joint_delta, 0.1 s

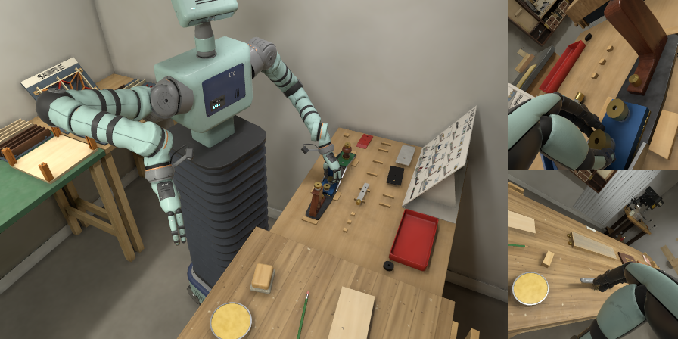R joints 30 114 -28 118 -121 73 -137, 397 -466 420, 0 0 -100, 87 -50 0, 81, tips 13 -10 103, 18 89 104, 3 90 105. L joints -6 44 -26 111 34 -58 45, 346 276 43, -1 -1 -100, -99 17 0, 22, tips 14 -20 104, 20 -54 106, 5 -56 105. Torso joints 431. Base. Camera 972 -768 1081, -55 54 -63, 72 69 -5

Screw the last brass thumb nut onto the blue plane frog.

R500499500499499501499500 L461332574517349314706498t498495500i500502499m501500500 B500500500
